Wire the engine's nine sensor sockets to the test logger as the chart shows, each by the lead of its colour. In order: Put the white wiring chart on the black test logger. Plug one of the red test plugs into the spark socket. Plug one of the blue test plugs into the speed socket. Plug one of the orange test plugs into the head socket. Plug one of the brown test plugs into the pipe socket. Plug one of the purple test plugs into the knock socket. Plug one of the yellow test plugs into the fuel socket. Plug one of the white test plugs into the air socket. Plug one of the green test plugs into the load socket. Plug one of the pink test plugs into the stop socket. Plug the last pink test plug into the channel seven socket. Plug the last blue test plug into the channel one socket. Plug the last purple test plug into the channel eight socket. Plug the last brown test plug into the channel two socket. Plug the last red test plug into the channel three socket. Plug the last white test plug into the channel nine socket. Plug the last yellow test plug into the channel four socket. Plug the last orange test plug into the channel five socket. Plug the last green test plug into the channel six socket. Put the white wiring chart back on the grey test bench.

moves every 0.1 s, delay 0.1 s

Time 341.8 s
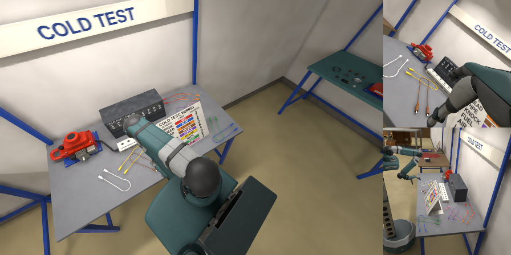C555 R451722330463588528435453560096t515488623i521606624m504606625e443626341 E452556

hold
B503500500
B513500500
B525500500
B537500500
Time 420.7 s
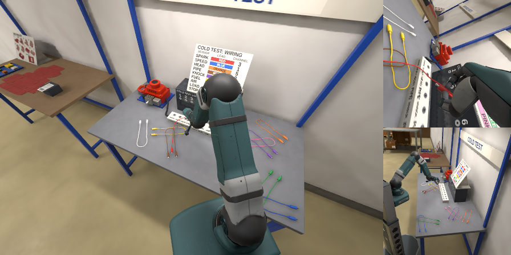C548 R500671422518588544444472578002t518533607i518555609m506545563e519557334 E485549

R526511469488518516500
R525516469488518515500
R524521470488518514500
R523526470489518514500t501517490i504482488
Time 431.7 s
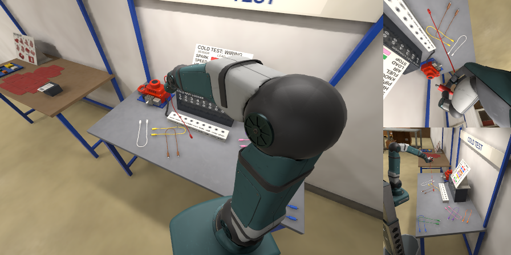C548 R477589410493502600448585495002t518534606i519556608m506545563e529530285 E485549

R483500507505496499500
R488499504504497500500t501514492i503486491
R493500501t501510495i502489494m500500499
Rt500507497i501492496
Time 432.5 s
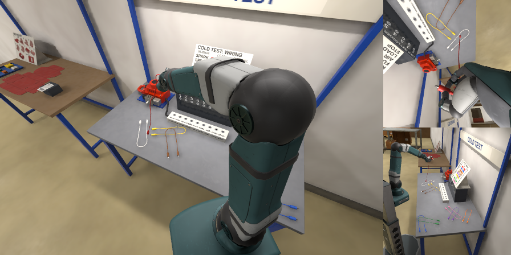C548 R469589413487494599449586498002t517534607i519557608m506545562e525531290 E485549

hold
hold
hold
R500508500
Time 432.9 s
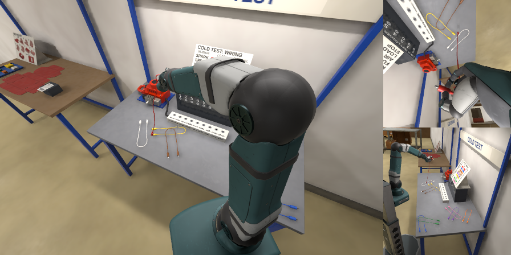C548 R469589413487494599449586498002t517534607i520557608m506545563e525531290 E485549

R500518501
R499530504
R498538508500501502500
R495544516499503505500
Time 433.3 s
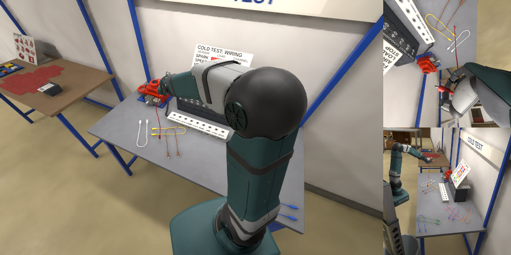C548 R469596414487494599449586498002t517534607i520557608m506545563e524532293 E485549

R493547524498505508500
R491549530498506511500t502509496i501491495
R490549533497508514500t502511495i501490494
R490549533496509518500t502512494i501488493
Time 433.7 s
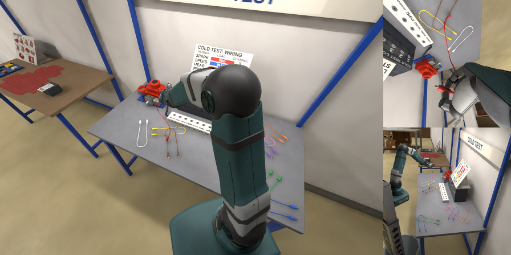C548 R466616424494495600439580500002t517534607i520557608m506545563e516539309 E485549

R491548532496510520500t502514492i501487491
R492547530496510522500t503516491i502485490
R493545528496510523500t503517490i503484489
R495544528496510523500
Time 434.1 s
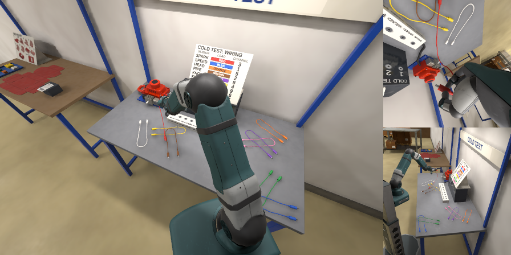C549 R463637438509502600420559506002t518534606i519556608m506545563e508554327 E485549

R496543528496509523500t502517491
R498539528496509523500
R501535527496509522500
R505532526497508522500
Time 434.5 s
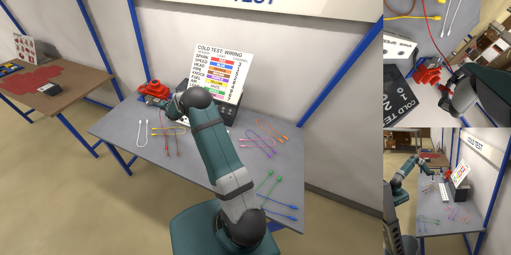C549 R463656450521514597406530516001t518534606i519556608m506545563e504572340 E485549

R507531525497508521500
R507536522498507518500
R507542518498505514500
R504543510499503508500
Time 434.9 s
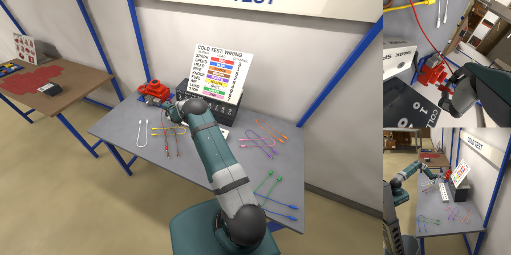C548 R466671461526525593404503527001t518534606i519556608m506545563e504590348 E485549

R501540503
R499531499
R499522499t501516491i502485491
R499511500t501512494i502489494m500500499
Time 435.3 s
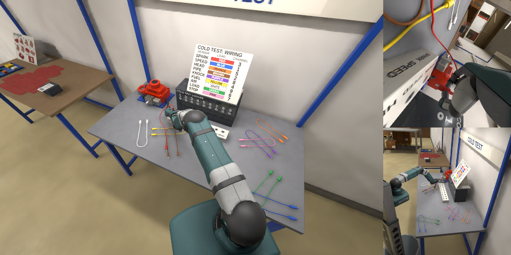C548 R467686463527528592404496529001t518534606i519556608m506545563e503605351 E485549

Rt500508496i501492496
hold
hold
Rm500500501
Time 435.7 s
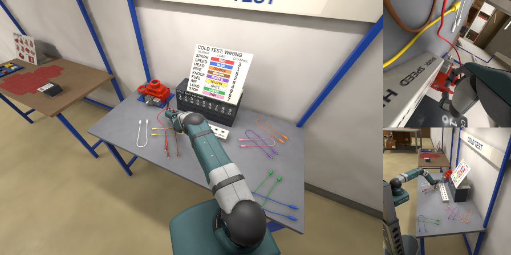C548 R467690463527528592404496529002t517534607i521556608m506545562e503608352 E485549

hold
hold
R499500500501500502500
R499501500502500503500
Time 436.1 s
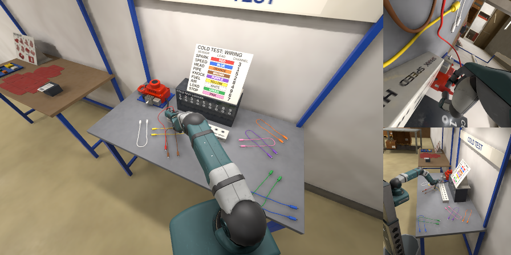C548 R467690463527528592404496529002t517534607i519557608m506545563e503608352 E485549

R499502500503500504500
R499501501503500503500
R500502501501500502500
R500504500
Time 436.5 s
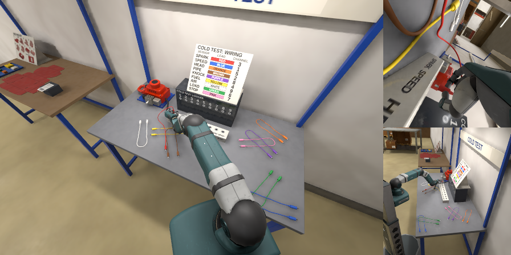C548 R467691463526526593405491529002t517534607i519557608m506545563e503611352 E485549

R500505500500500500500
R500505500
R500504500
R500503500t502509496
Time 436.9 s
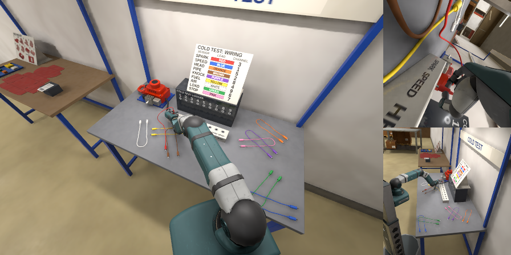C548 R467693463526526593405490529002t517534606i519557608m506545563e503613352 E485549

R500503500t503511494i501490494
Rt503513493i502488493
Rt503515492i502487492
Rt503516491i503485491
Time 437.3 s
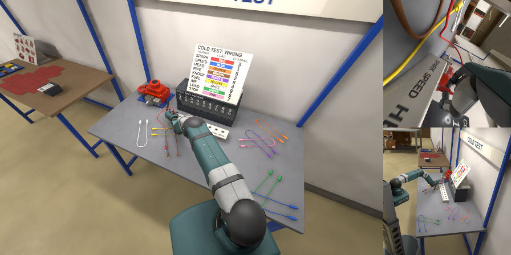C548 R466693464526526593405490529002t517534606i518557608m506545563e503613352 E485549

R500502500t504518490i504484490
R500501500
R500498500
R500496500
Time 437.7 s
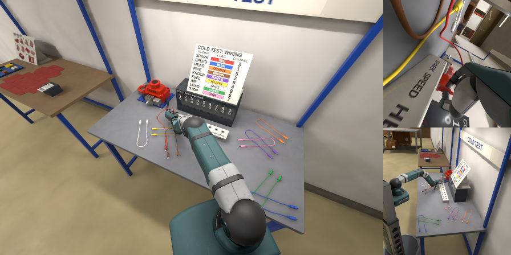C548 R466693464526526593405490529001t517534606i518556608m506545563e503613352 E485549

R500495500t502515492i503486491
R500494500t501511495i502490494m500500499
R500495500t501508496i502492496
hold
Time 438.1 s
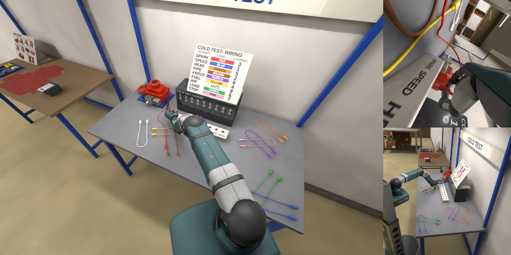C548 R466691463526526593405490529001t519535606i518557608m506545563e503611352 E485549

hold
Rm500500501
hold
R502500500493501499500
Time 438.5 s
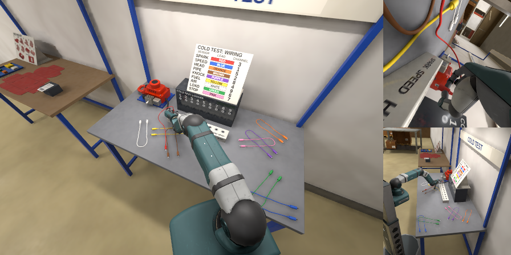C548 R466690463526526593405490529002t519534607i520557608m506545562e503611352 E485549

R504500501484501497500
R504501501483502497500t501510495i501490494
R504505500487501498500t500512494i501488493
R502505500493501499500t500509496i500491495
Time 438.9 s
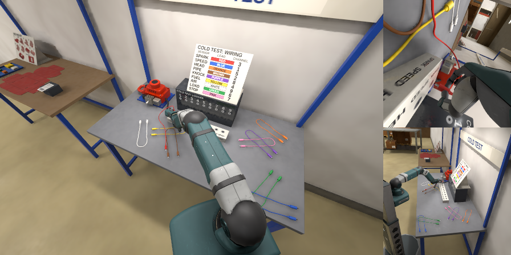C548 R468691464528540587405498532002t519534607i520557608m506545563e504605352 E485549

hold
R500500500499500500500
hold
hold
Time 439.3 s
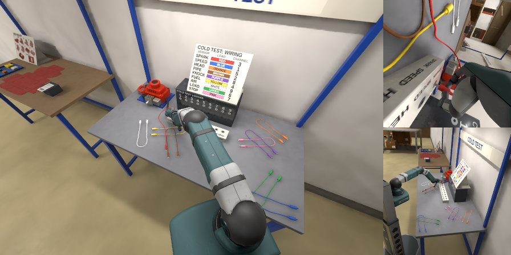C548 R468693463529545584405501532002t518534607i518557608m506545563e504605352 E485549

R500501500
R500502500
R501502500
R501503500
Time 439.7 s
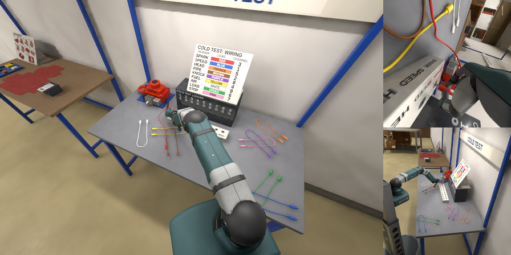C548 R468693463529546584405501532002t518534607i518557608m506545563e504605352 E485549

hold
R500503499
Rt501510495i502490494
Rt501512494i502488493
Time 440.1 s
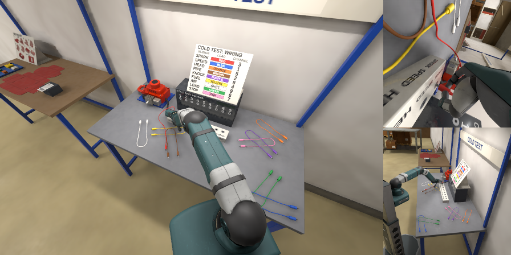C548 R468694463529545584405501532002t518534607i518557608m506545563e504606352 E485549

Rt502514493i503487492
Rt502515492i502485490
Rt502516491i499482487
hold
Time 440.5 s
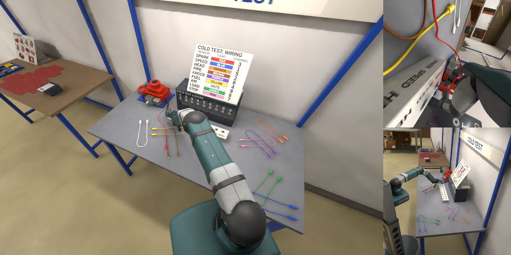C548 R468694463529546584405501532001t517535606i519557609m506545563e504606352 E485549

Rt502512493i503487491m500500499
R499500499t502509496i502490494
R499500498
R499501497t502508496i502491494
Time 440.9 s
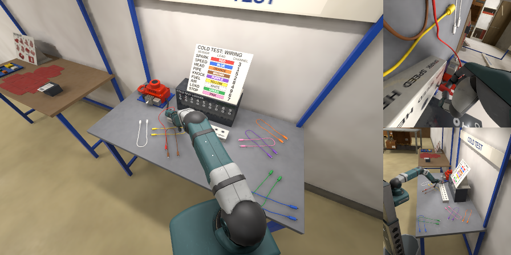C548 R468694463529546584405501532001t517535606i518557609m506545562e504606352 E485549

R500502497
R500504498t502510495i502489493m500500501
R501505500t502512494i503487492
R501506500t502514493i503486491
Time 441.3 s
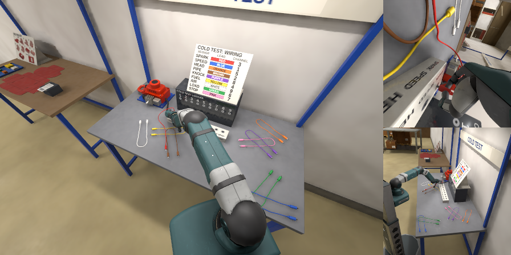C548 R468695462529546584405501532002t518534606i518557609m506545562e504606352 E485549

R501507500t503515492i504484490
R501509499t503517490i504483488
R501509499
R501510499
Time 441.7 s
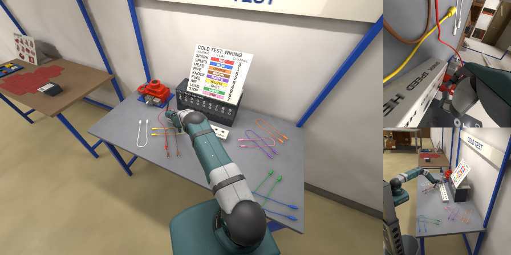C548 R468695463529545584405501532002t517535606i518557609m506545563e503607352 E485549

R501508499
hold
hold
R501504500t503511495i503488493
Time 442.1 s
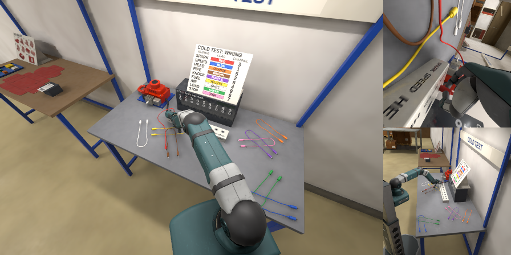C548 R468696463529545584405501532002t517535606i518557609m506545563e503608352 E485549

R501501500t501503499i501497499
Rt499498500i498501500
R501501498t499496500i494503499
R499494494t500493500i497507499m500500501
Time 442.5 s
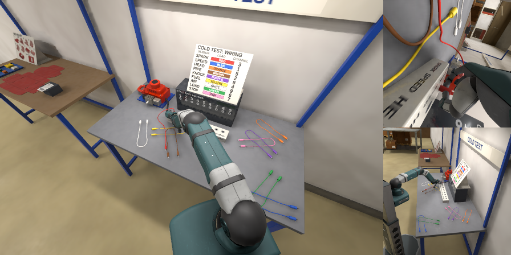C548 R468696462529546584405501532003t517534606i520558610m506545563e504607352 E485549

R496486488500499500500t500492501i498509498m500499505
R494475483500498500500t500496500i499507499m500498507
R497467481t501499500i500503499m500498508
R512466479499501500500m500500506
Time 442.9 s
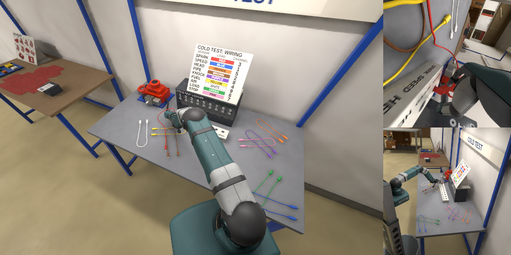C548 R466691457528546585405501531014t516527607i517567608m506544567e503599350 E485549

R530471476498504501500i500499500m500500504
R545483474497506502500
R553493474496508502500
R558499475496509502500m500500501
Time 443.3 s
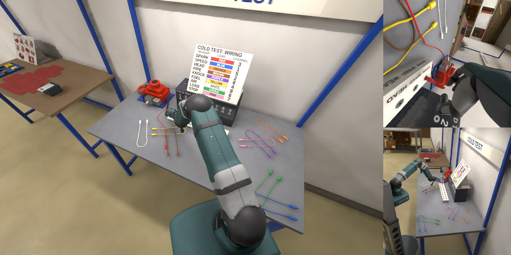C548 R477679447530548582406500535013t517527606i517567608m506543573e507580346 E485549

R559500474496510503500
R560501474496511503500
R560501475496511503500
R559501474496511503500
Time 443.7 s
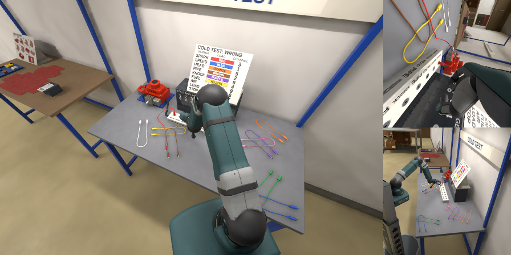C548 R501679435539554575412499547013t517527606i517567608m506543574e517570344 E485549

R559501473496512503500
R558501471496512503500
R557501470495512503500
R557501468495513503500
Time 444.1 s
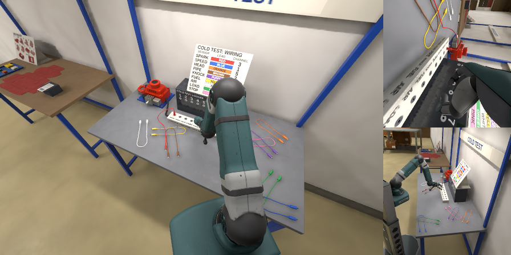C548 R524680423548560564421498561013t517527606i517567608m506543574e527564341 E485549

R556501467495514504500
R555501465495514504500
R553501463495514504500
R552501461495515505500
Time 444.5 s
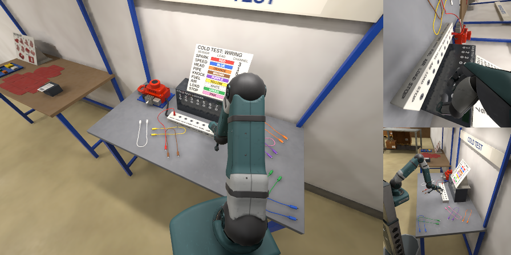C548 R547681408555567550434499575013t517527606i517567608m506543574e538558337 E485549

R551501459495516505500
R550501457494516505500
R547501456494517505500
R545501456495517506500
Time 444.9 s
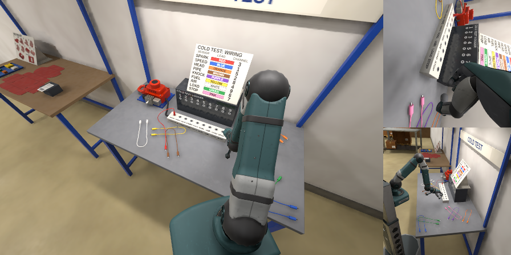C548 R567681390559574532452500588013t517527606i517567608m506543574e548553331 E485549

R544501455495518506500
R543502454495519506500
R543502452495520507500
R543501450496521507500
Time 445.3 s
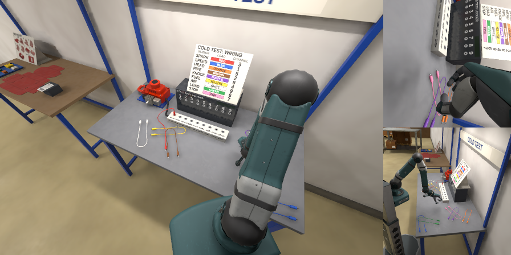C548 R584682371557581512475503597013t517527606i517567608m506543574e557549323 E485549

R543501449497522506500
R542502449498522506500
R542502448498523506500
R541501446500524506500
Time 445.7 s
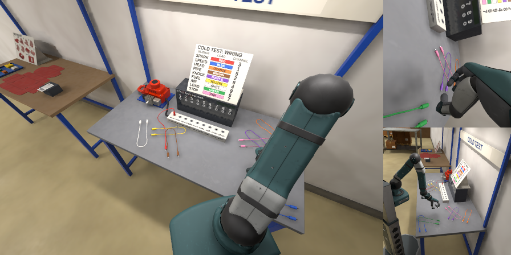C548 R600683350549587492505506600013t517527606i517567608m506543574e567547313 E485549

R539501445501524505500
R537502445502524504500
R535502444502524503500
R534504443503525502500
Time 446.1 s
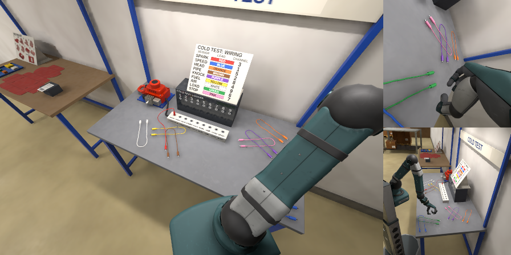C548 R615684328536591478538507592013t517527606i517567608m506543574e575546302 E485549

R532506444504524501500
R526513454504519499500
R519520467503513497500
R510522482502507496500
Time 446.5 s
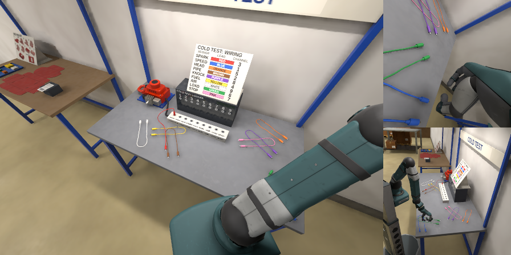C548 R626687307526593474566503575013t517527606i517567608m506543574e585549293 E485549

R504519492501503496500
R501511496
R501504498
hold
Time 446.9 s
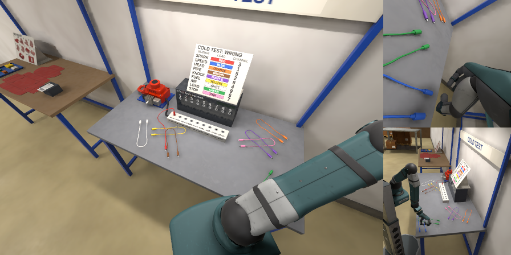C548 R629695302528592474571498571013t517527606i517567608m506543574e594557292 E485549

hold
R500507500498497497500
R500515500495493494500
R501522501494491492500
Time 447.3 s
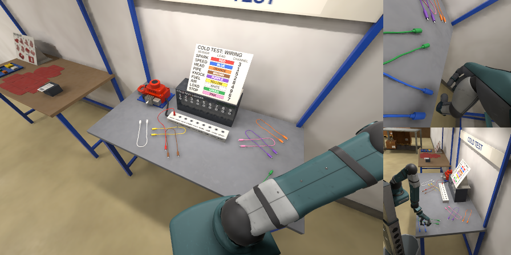C548 R629696302531591473569498572013t517527606i517567608m506543574e596558293 E485549

R501524501493490492500
R500524500494491492500
R500523500495494494500
R500521500497496497500
